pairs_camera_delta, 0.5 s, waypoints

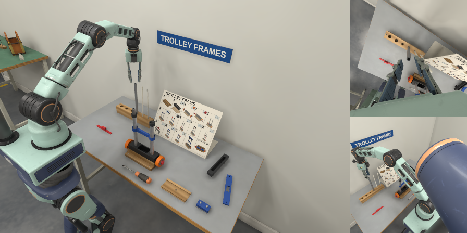R -257 -243 1377, -6 80 59, 98 -7 19, 40. Base. Camera 974, 6 -80 -60

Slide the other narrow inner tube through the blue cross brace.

position x=-1 y=+30 z=+21 rotation rx=+0.5 ry=+0.1 rz=-0.1 | base forward=+0 left=+0 turn_left=+0.0
